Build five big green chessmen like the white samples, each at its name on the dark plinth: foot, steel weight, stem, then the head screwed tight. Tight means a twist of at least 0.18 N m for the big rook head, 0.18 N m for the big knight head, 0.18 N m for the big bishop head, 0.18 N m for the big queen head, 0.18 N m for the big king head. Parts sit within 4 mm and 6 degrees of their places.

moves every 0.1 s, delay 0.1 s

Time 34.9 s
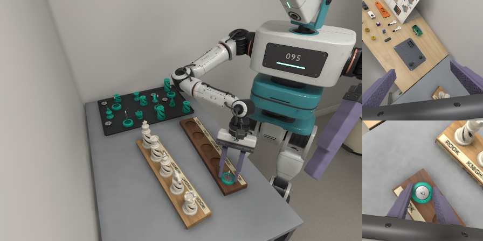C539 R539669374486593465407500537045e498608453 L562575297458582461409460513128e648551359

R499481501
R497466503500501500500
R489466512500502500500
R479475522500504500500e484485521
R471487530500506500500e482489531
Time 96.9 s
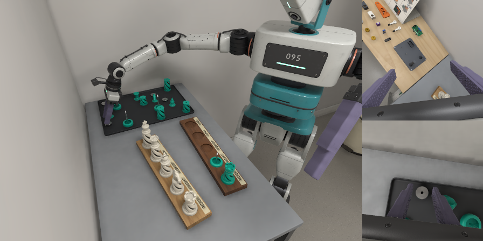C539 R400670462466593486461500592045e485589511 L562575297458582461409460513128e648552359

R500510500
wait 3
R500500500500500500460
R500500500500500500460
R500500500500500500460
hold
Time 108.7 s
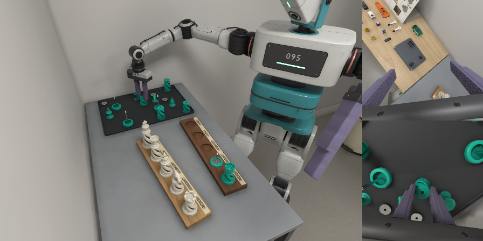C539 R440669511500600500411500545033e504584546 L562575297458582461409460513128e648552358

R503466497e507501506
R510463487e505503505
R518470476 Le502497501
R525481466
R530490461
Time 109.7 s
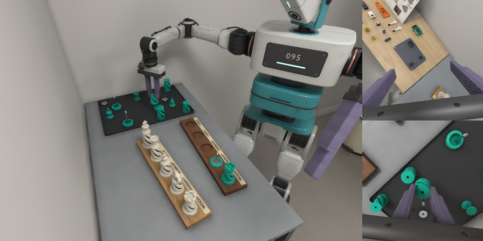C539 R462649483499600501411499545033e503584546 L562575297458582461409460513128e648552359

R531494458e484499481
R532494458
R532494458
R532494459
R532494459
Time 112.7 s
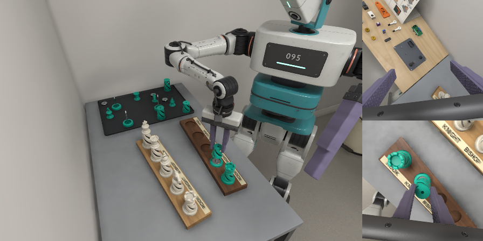C539 R531655396500600501411500545033e490584459 L562575297458582461409460513128e648551359

R500522500
R500511500
R500503500
hold
R499501500
R499501500500500500514
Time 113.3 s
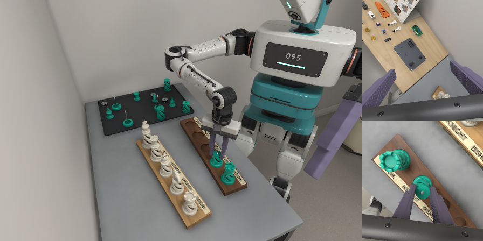C539 R531662396500600500411500545033e491589459 L562575297458582461409460513128e648551359

R499501500500500500509
hold
hold
hold
hold
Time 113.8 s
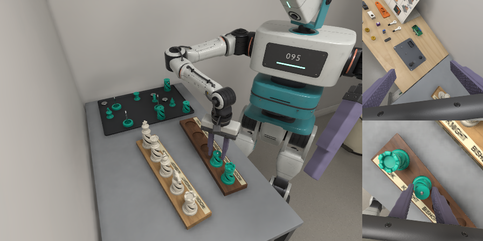C539 R531663396500600500411500545042e491589459 L562575297458582461409460513128e648552359

R500497500
R500481501e499489501
R498466504e497481504
R491467516500498500500
R483478529500496500500
R477489538500495500500
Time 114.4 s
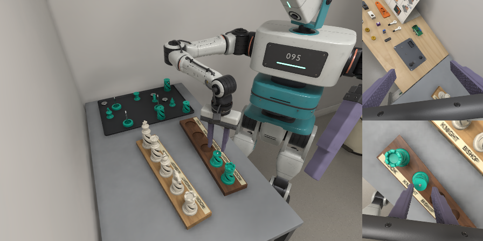C539 R529652399500600500410500544042e489583463 L562575297458582461409460513128e648552359

R474497543501494500500
R474501544501494500500
R474501544501494500500
R474501545501494500500
R473501545501495500500
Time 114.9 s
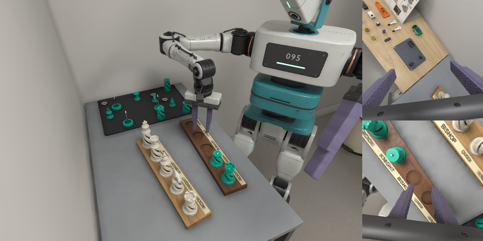C539 R515649422500600500406500534042e483583490 L562575297458582461409460513128e648552359

R473501544501495500500
R474501544501494500500
R474501544501494500500
R473501544500494501500
R473501545500494501500
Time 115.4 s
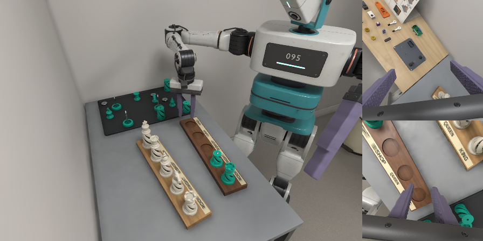C539 R500649446501600500403501523042e488584520 L562575297458582461409460513128e648552359

R474501545501494500500
R474501544501495500500e526502536 Le500500500
R473501544501495500500e526504533
R473501544501494500500
R473501545501494501500
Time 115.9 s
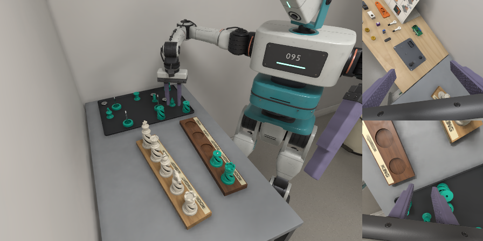C539 R485650471501600499401501513042e502584544 L562575297458582461409460513128e648552359

R473501544500494501500
R473501544500494501500e522501517
R473501544501494501500e518503513
R474501544501494500500e514502510
R474501544501494500500e513500509
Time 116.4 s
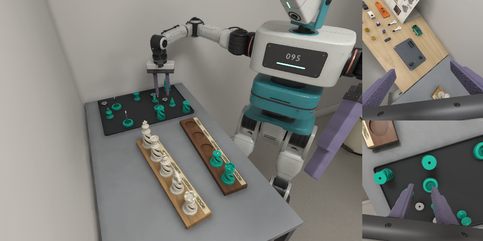C539 R469650495500600499400500501042e514585555 L562575297458582461409460513128e648552359

R475502543501494501500e509500506
R478509536501495501500
R482517529500496500500
R489524517
R496525507501500501500
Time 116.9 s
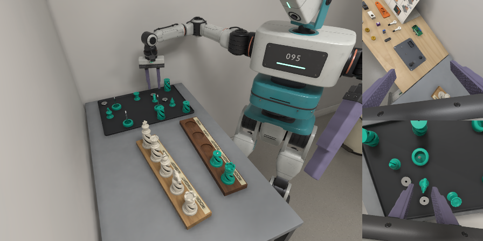C539 R456655516501600499400501491042e518585558 L562575297458582461409460513128e648552359

R499516501
hold
hold
hold
R500512500500501500500
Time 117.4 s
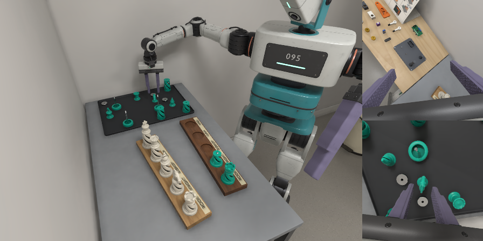C539 R455662518500600500400500491042e518585558 L562575297458582461409460513128e648552359

R500524500500502500500e498505498
R500525500
R500520499
R501511500
hold
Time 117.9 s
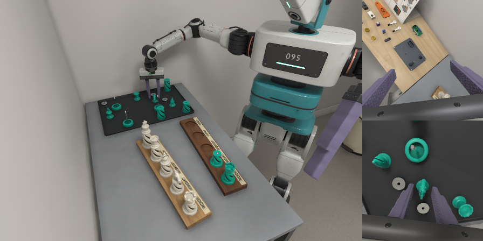C539 R455672518500600500400500493042e517586557 L562575297458582461409460513128e648552359

R500500500
hold
R500500499500500500460
R500500499500500500460
R500500500500500500460
hold
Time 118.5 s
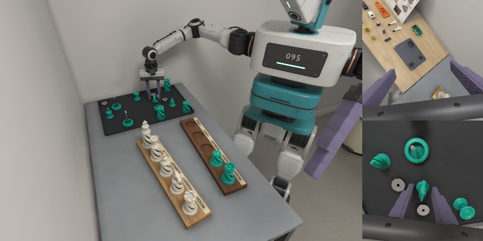C539 R455672518500600500400500493042e516586557 L562575297458582461409460513128e648552359

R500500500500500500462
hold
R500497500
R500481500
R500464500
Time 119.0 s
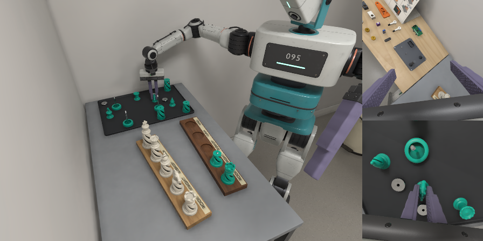C539 R455672518500600500400500493016e516586557 L562575297458582461409460513128e648552359

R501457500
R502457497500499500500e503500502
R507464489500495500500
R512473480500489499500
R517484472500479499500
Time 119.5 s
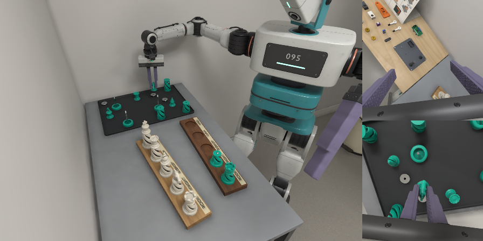C539 R456652516499600500400499491017e519585559 L562575297458582461409460513128e648552359

R520493466500470499500
R523497461500467500500
R525497458500467500500e488502490
R526497456500467499500e484503489
R526497456499466499500e481501485
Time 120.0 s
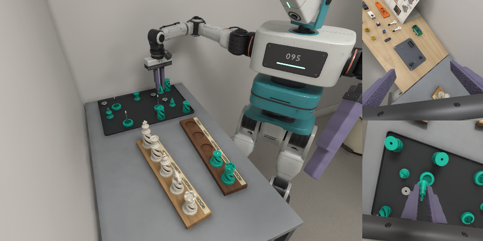C539 R469646496499600501420500440016e515584556 L562575297458582461409460513128e648552359

R526498456500466499500e479500483
R526497456500467500500
R526497456499467500500
R527497456499467499500
R527497456500467499500
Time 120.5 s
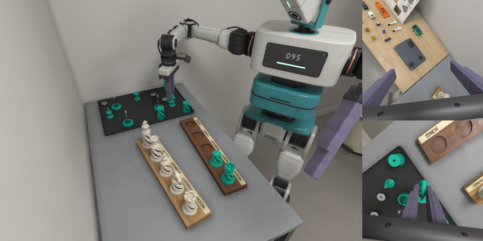C539 R483644472499600500473500404016e502584545 L562575297458582461409460513128e648551359

R526497456500467500500
R526497456499467499500
R526497457499467499500
R526497456499467500500
R526497456499467500500
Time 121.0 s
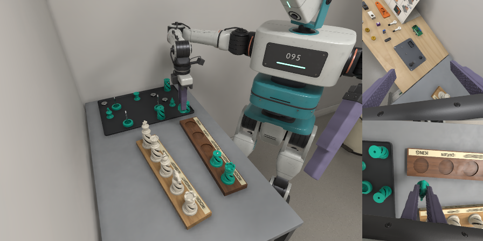C539 R497643451500600501530501405016e488583522 L562575297458582461409460513128e648551359

R526497456500467500500e488494448
R526497456500467500500
R525496456499467499500
R526497457499467499500
R526497457499467500500
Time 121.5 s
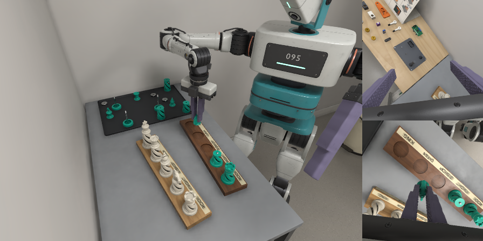C539 R513641424500600501585501447016e483581492 L562575297458582461409460513128e648552359

R526497457499466500500
R523497462499466500500
R518499469499468500500e510496467
R515506473499477500500
R514514476499487500500
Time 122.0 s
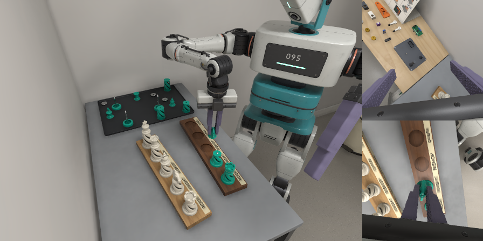C539 R527640403500600501600500509016e488580466 L562575297458582461409460513128e648552359

R509522485500494500500
R504525493
R501517498
R500505500499500500500
R500500500
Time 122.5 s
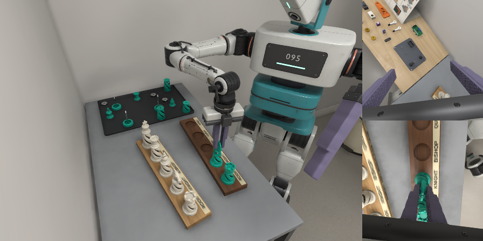C539 R531649396500600501598500521016e491584458 L562575297458582461409460513128e648552359

hold
R500501500500499500500
R500505500500490500500
R501509500500482500500
R500510500500487500500
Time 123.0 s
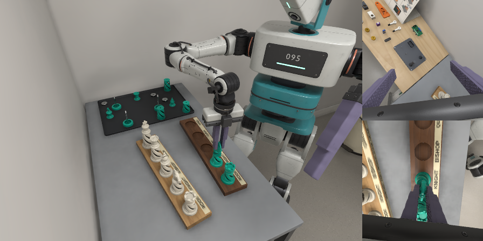C539 R531650395500600500596500528016e491585459 L562575297458582461409460513128e648552359

R500509500500498500500
R500507500500511499500
R499505500500524500500
R499505500500540500500e500499500
R499505500501553500500
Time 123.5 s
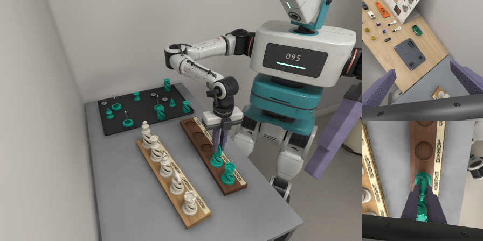C539 R531654395500600499598500521016e491587459 L562575297458582461409460513128e648552359

R498504501501558500500
R499504501501559500500
R499504501500560499500
R499504501500560499500e499501502
R499504502501560499500e499500502
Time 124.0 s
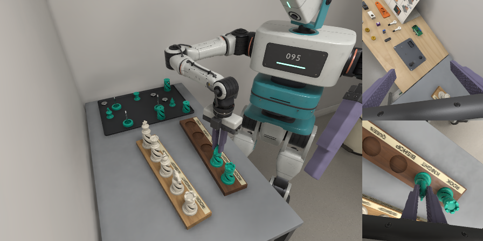C539 R531654395500600499566500425016e490587459 L562575297458582461409460513128e648552359

R499504501501559499500e500501500
R500504501500559500500
R500504501500560500500
R500504501500560499500
R499504501500559499500
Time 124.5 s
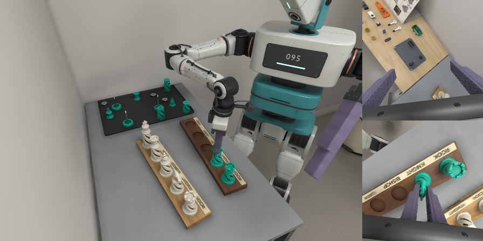C539 R531654396499600500461500408016e490588459 L562575297458582461409460513128e648552359

R500504501500559500500e500503501
R500504501500560500500e501501499
R500504500500560500500e500501500
R500504500500560500500e500503500
R500504501500559500500e501504499
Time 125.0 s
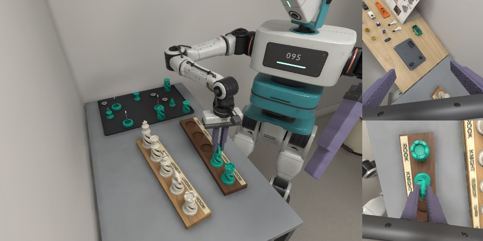C539 R531654396500600500401500484016e490589459 L562575297458582461409460513128e648551359

R500504501500559500500e501504499
R500504501500560500500e501503499
R500504500500560500500e500503500
R500504500500559500500
R500504500500559499500
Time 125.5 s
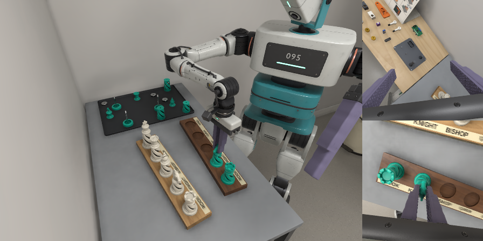C539 R531654396500600500452500588016e491590459 L562575297458582461409460513128e648552359

R500504500500560499500
R500504500500558500500e500503501
R500502500500546500500
R500500500500532500500
R500500500500518500500
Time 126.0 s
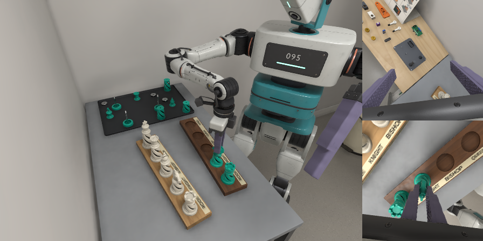C539 R531654396500600500551500586016e491591459 L562575297458582461409460513128e648551359

hold
hold
R500500499499500500540
R500500499499500500540
R500500500500500500540
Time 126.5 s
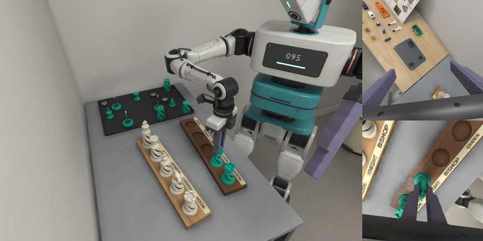C539 R531654396500600500563500577016e491592459 L562575297458582461409460513128e648552359

R500500500500500500540
R500500500500500500519
hold
R500500500500496500500
R499503500500475501500
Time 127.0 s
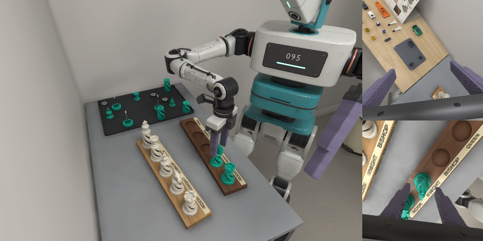C539 R531654396500600500563500578058e491592459 L562575297458582461409460513128e648552359

R499506501500453501500
R500505501500444500500e499496501
R499502500500443500500
R499500500500442500500
R500500500500442500500
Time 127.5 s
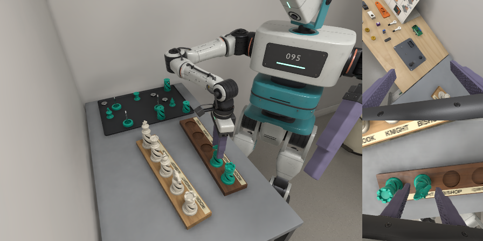C539 R531656396500600500477500597058e491591459 L562575297458582461409460513128e648552359

R501500500500442500500
R500500500500442500500e500495499
R500500500500442500500
R500499500500442500500
R500500501500442501500
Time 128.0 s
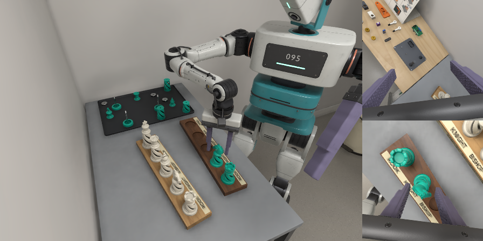C539 R531656396500600500402500522058e490590459 L562575297458582461409460513128e648552359

R500501500500442501500
R500501500501442500500e500495499
R500500500500442500500
R500499500500442500500
R500500500500442500500
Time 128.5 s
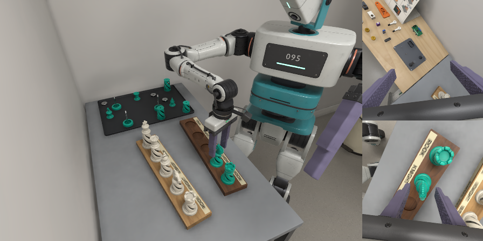C539 R531656396500600500437500422058e490588459 L562575297458582461409460513128e648552359

R500500499500442500500
R500500499499442500500e500497500
R500500500499442500500
R500500500500442500500
R500500500500442501500e501497498
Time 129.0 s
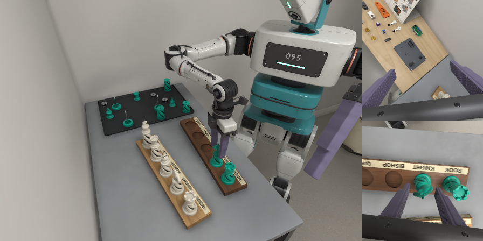C539 R531656396500600500542500409058e490588459 L562575297458582461409460513128e648551359

R500500500500442500500
R500500500500442500500
R500500501500443500500
R500500500500442500500e499496501
R500500500500446500500
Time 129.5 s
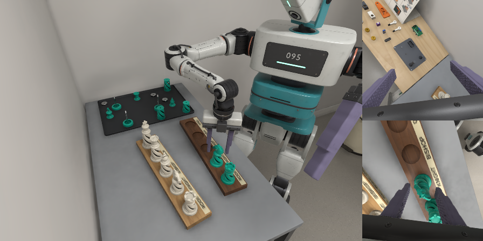C539 R531656396500600500600500497058e491587459 L562575297458582461409460513128e648551358

R500499500500467500500
R500500500500489500500
hold
R499500500500500500500
hold
R500500500
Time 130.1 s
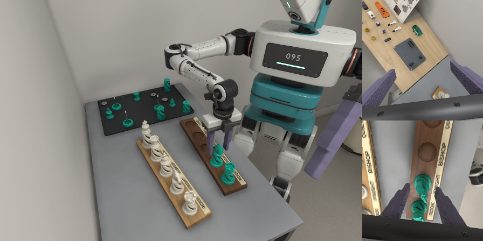C539 R531656396500600500593500537058e490587459 L562575297458582461409460513128e648552359

R500500500500500500460
R500500500500500500460
R500500500500500500460
R500500500500500500460
R500500500500500500475
hold
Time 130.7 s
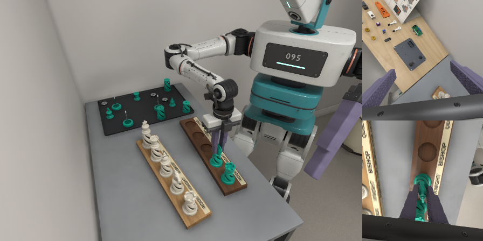C539 R531656396500600500593500537019e490587459 L562575297458582461409460513128e648552359

hold
hold
R499501500500502500500
R499503500500512500500
R500504499500524501500
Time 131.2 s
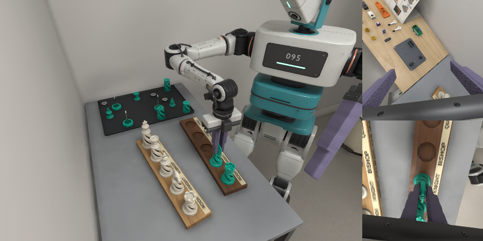C539 R531656396501600500593499536016e490587459 L562575297458582461409460513128e648552359

R500505499500540501500
R500505500500553501500e500502500
R500505500500558501500e500501500
R500505500500559500500e500501500
R500505500501559500500
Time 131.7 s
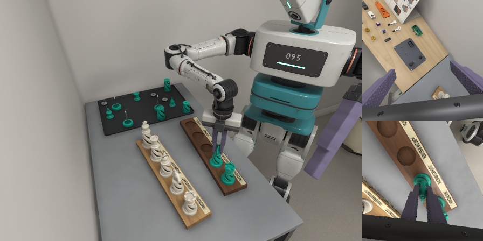C539 R531656396500600499595500469016e490587459 L562575297458582461409460513128e648552359

R500505500501559500500
R501505501501559500500
R501505501500559500500
R501505501500559499500e501502499
R501505500501559499500e501501498
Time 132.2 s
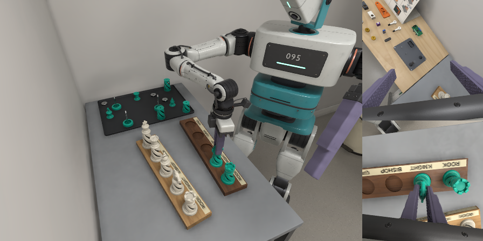C539 R531656396499600499503499400016e490589459 L562575297458582461409460513128e648552359

R501505500501559499500e501503498
R501505500500558499500e500504500
R501505500500558498500
R501505500500559498500
R501505500500559499500
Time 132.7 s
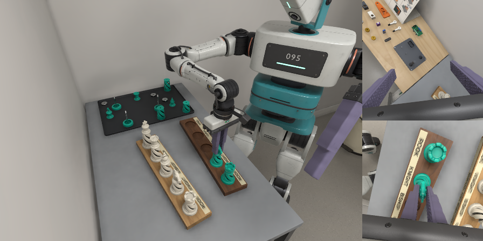C539 R531656396499600500412499453016e491589459 L562575297458582461409460513128e648552359

R501505500499559499500
R501505500499559499500e499504503
R501505500499559499500e500502501
R501505500499559499500e499504503
R501505499499560499500e499505503
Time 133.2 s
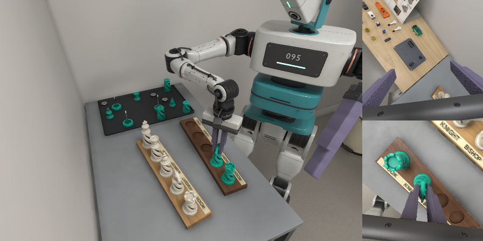C539 R531656396499600501419499559016e491591459 L562575297458582461409460513128e648551359

R500505499499560499500e499504503
R500505499499559500500
R500505500499559501500
R500505500499557501500
R499503500499546501500
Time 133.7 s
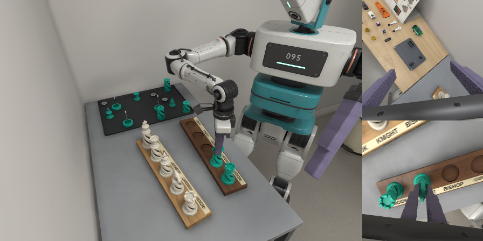C539 R531656396500600501518499598016e491592459 L562575297458582461409460513128e648552359

R499501500499532501500
R499501500499517501500
hold
hold
R499501500500501501540
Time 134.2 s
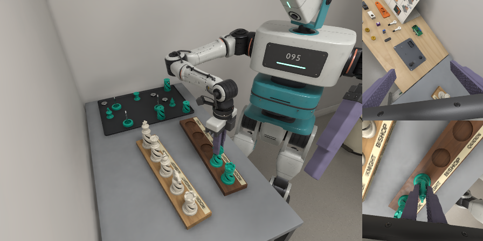C539 R531656396501600500563500577016e491594459 L562575297458582461409460513128e648552359

R499501500500501501540
R499501500500500501540
R499501500500500501540
R499501500500500501540
R500500500500500500523
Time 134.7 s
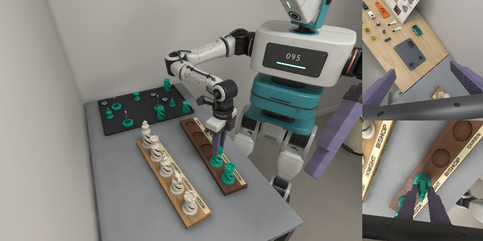C539 R531656396500600500564500577035e491594459 L562575297458582461409460513128e648552359

hold
hold
R500500500500496500500
R500500500500475500500e499494500
R500500500499453500500
